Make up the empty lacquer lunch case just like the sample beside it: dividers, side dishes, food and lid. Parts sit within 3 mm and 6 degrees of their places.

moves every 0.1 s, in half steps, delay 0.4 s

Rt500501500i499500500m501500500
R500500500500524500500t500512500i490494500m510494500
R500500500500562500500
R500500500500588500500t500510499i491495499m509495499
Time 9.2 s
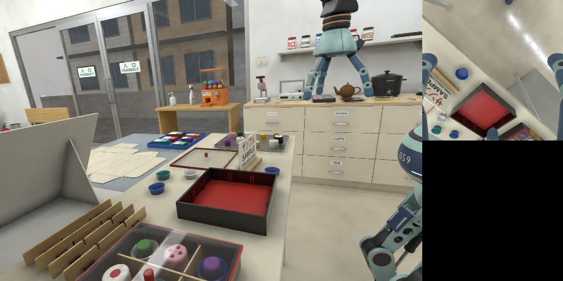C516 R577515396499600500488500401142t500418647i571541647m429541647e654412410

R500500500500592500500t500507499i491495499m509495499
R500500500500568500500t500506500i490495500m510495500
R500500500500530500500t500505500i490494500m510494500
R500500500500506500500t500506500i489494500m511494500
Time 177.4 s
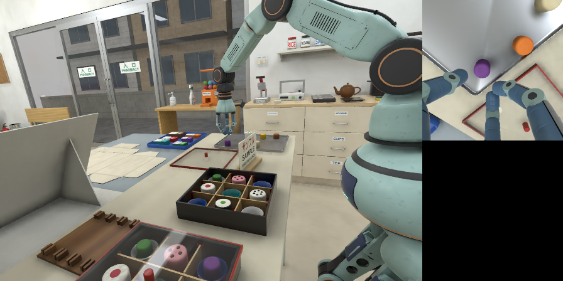C516 R514561494500600500488500401024t500457646i507504647m493504647e559450437

R500542502
R500538502
R500532500
R500522500
R500512500
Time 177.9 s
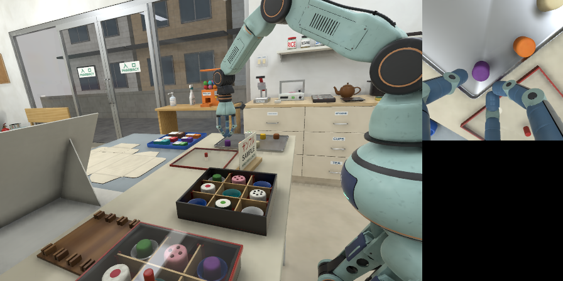C516 R514565494500600500488500401024t500457646i507504647m493504647e558452438

hold
hold
Rt500505500i496498500m504498500
hold
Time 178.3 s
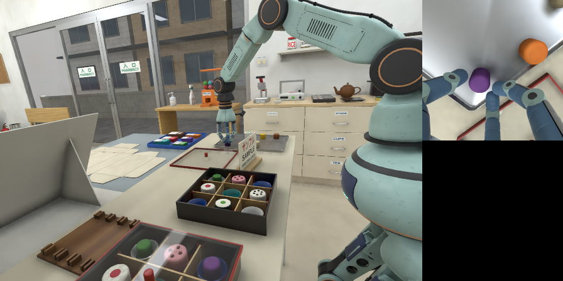C516 R514572494500600500488500401024t500457646i507504647m493504647e556456440

Rt500505500
Rt500505500
Rt500505500
Rt500501500
Rt500503499i492497496m508496496
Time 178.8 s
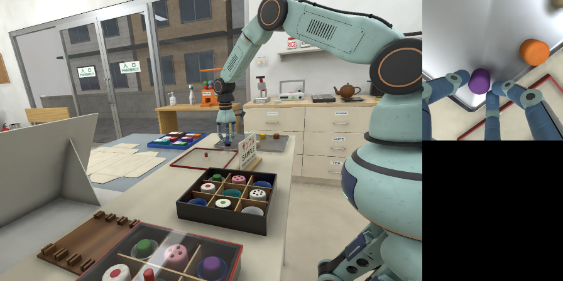C516 R514572494500600500488500401020t500460647i507503648m493503648e556456440

R500496500t500506498i488494493m512494493
R500482500t500509497i486493491m514492491
R502464500t500508498m514493491
R502438498t500508498
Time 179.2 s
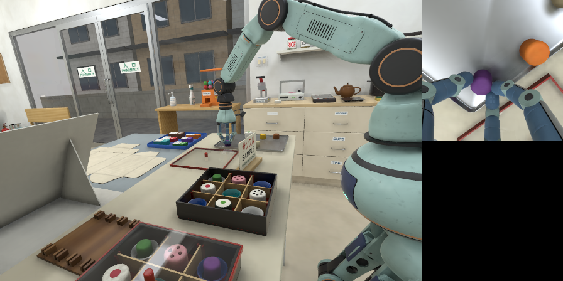C516 R514572494500600500488500401018t500464647i507503648m493503648e556456440

R500416498i486493492
R501400494500504500500
R501400484500508500500
R504424452498516500500
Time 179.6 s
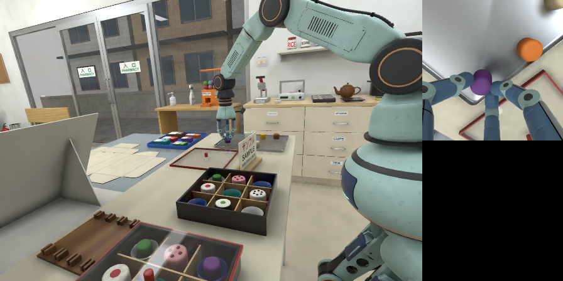C516 R515567494500600500488500401015t500465646i506502647m494502647e557453439

R507450420498524498500
R511474401500528498500
R511492395500528500500
R511500391498528500500
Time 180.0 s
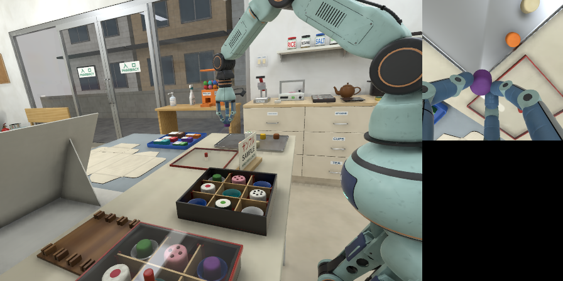C516 R515546491499600501484501401015t500465646i505502647m494502647e562442433

R511500395498528498500
R511500395498528498500
R511500393498528500500
R511500391498528500500
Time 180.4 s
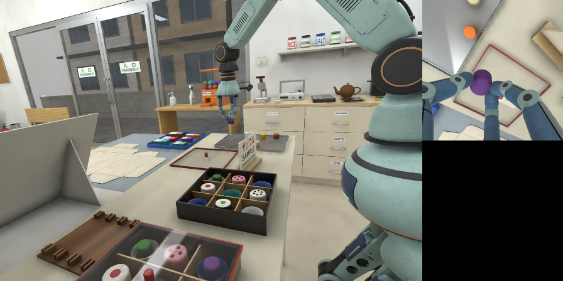C516 R517541469499600501463501407015t500465646i505502647m494502647e567430420

R511500393498528500500
R509500392498528500500
R511500393498528500500
R511500395498528498500
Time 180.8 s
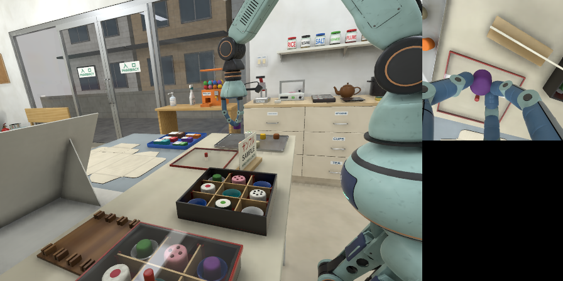C516 R519541446500600501444500417015t500465646i505502647m494502647e571422407

R509500394500528500500
R509500394498526500500
R511500393498528500500
R511504395498528500500
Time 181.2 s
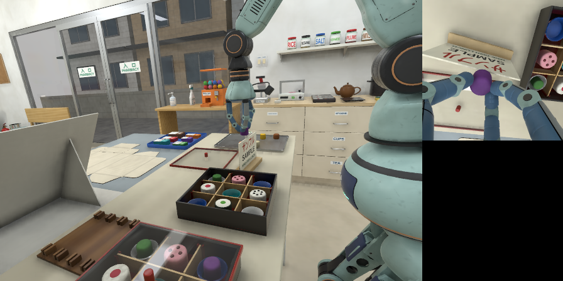C516 R522541422500600501428500431015t500465646i505501647m494502647e576417397

R510516403498526500500
R506550428498522500500
R501580462498516500500
R499582484498510500500
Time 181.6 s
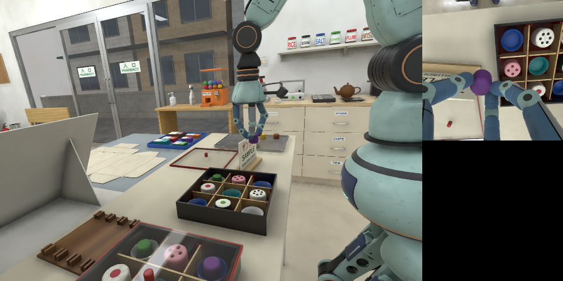C516 R525541398500600501415500448015t500465646i505501647m494502647e581414389

R498560496
R502532500
R502510500
hold
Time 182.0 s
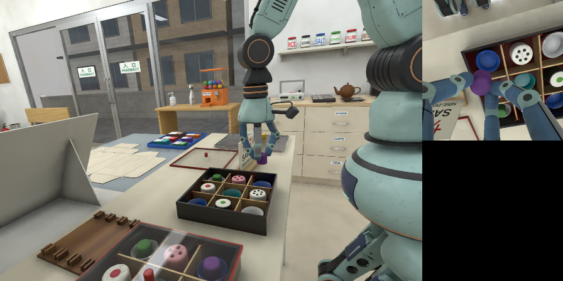C516 R526554385500600501408500461015t500465646i505501647m494502647e574416385

hold
R498518500
R498536498
R498544498
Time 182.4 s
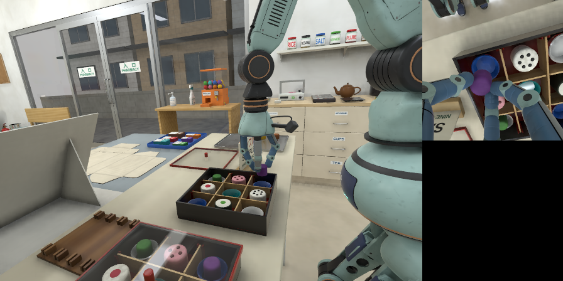C516 R526560385500600500408500462015t500465646i505501647m494502647e566420386

R500540498
R502530500
R500520500
R500510500
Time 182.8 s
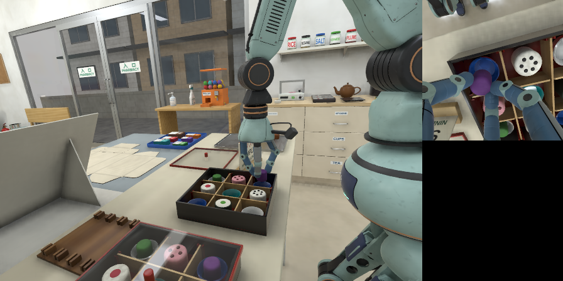C516 R526565385500600500408500462015t500465646i505501647m494502647e562422386

hold
hold
Rt500493500i502503500m498503500
hold
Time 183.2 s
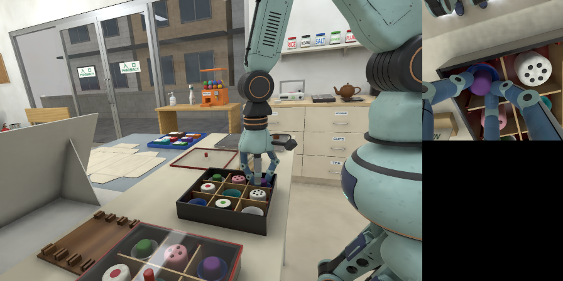C516 R525571385500600500408500462015t500465646i505501647m494502647e556426386

Rt500493500
Rt500494500i500501499m501501499
Rt500498500i501502499m501500499
hold
Rt500502500i500501500
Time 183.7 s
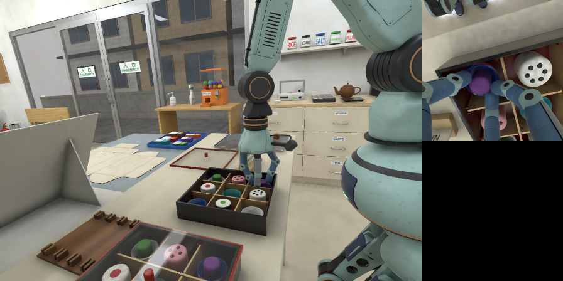C516 R526571385500600500408500462021t500460646i507503647m492503647e556427386

hold
Ri498500500
Ri497499500
hold
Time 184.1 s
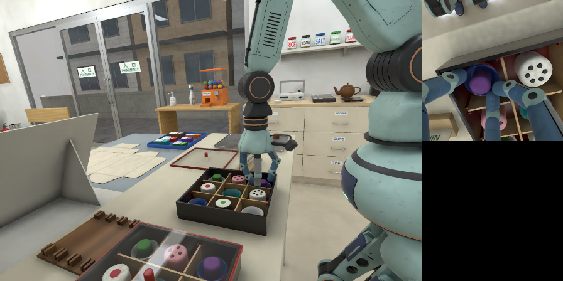C516 R526571385500600500408500462024t500457646i507504646m493504647e556427386

Ri499500500
Ri501500500
R500482500
R500456500
R500428500
R500408500
